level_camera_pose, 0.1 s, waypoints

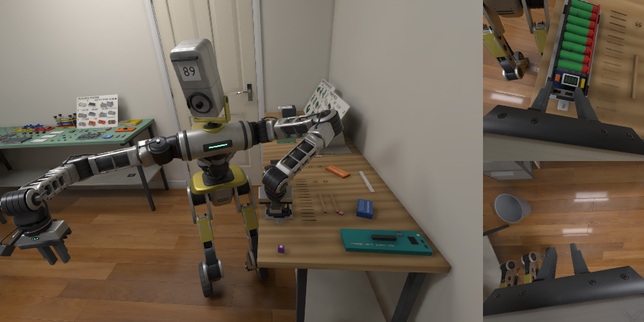R -582 520 472, 0 100 0, -100 0 -9, 27. L 78 558 692, 5 86 50, 99 0 -10, 43. Base. Camera 612, -4 46 89, 100 9 0
R354630368500600500400500491027 L519640423505586550599500490043 B500500500

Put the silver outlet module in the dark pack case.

R354630368500600501400500491027 L519642423504586550600500491033 B499500500
